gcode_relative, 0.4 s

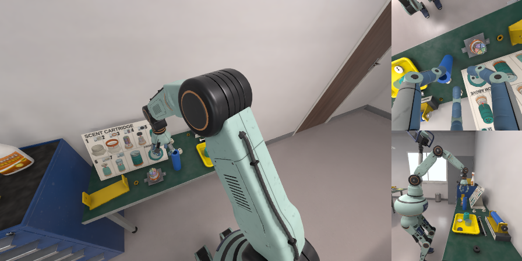R 506 107 223, 0 0 -100, 84 54 1, 47, tips 0 -32 147, 27 16 146, -27 16 147. Base. Camera 45 170 776, 64 -35 -68, -48 -88 0

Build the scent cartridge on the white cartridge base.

G91 G1 X-14.6 Y-98.9 Z-26.7 A-0.2 B0.2 C-1.2 S47.4
M100 (thumb) 0.0 0.0 -1.2
